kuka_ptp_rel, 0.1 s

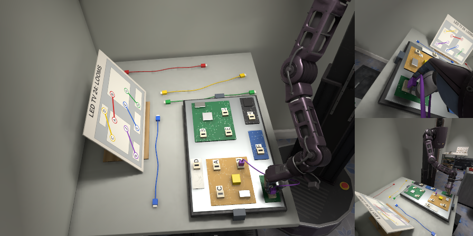R joints 30 9 -60 57 -8 -77 124, 502 -110 73, 18 6 -98, 40 -92 2, 5, tips 7 25 104, 14 47 105, 5 38 53, -9 36 47, -19 36 42. Torso joints 926. Base. Camera 1019 -71 1040, -50 -38 -78, -55 83 -6

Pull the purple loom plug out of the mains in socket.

PTP_REL {A1 -0.12, A2 -0.29, A3 -0.31, A4 -0.24, A5 -0.85, A6 -0.34, A7 0.60}
GRIP(0.0)
